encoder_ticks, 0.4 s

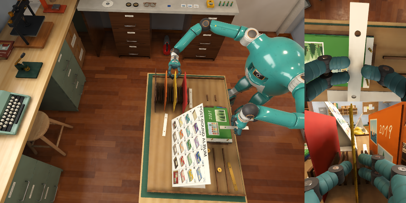R joints 105 77 -110 70 -133 -58 -42, 681 -263 893, 51 86 -1, 86 -51 0, 8, tips 0 -13 145, 12 12 146, -12 12 146. L joints 131 69 -86 80 -72 99 100, 575 257 956, -6 3 -100, 50 87 0, 14, tips 0 16 130, 12 -15 130, -12 -15 131. Torso joints 348. Base. Camera 1189 388 2002, -21 -43 -88, -89 45 0
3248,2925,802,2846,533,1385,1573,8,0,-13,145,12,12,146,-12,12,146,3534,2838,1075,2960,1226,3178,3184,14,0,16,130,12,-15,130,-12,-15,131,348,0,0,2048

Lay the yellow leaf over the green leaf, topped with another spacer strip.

3251,2906,809,2841,538,1402,1572,8,0,-13,146,12,13,147,-12,13,147,3534,2838,1075,2960,1226,3178,3184,0,0,13,128,12,-13,129,-12,-12,130,348,0,0,2048
